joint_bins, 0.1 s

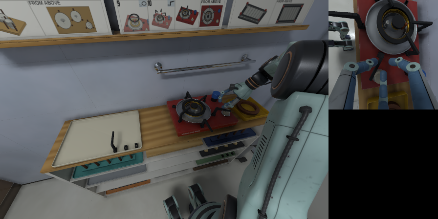R joints 55 20 89 37 76 -28, 370 -321 152, 29 35 -89, 77 -64 0, 30, tips 0 -23 146, 20 12 147, -19 12 146. Torso joints 151. Base. Head -23 45. Camera 58 179 584, 65 -27 -71, -39 -92 0

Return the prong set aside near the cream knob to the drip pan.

127 128 130 128 125 128 54 128 128 128 128 128 128 128 128 128 128 128 128 128 128 128
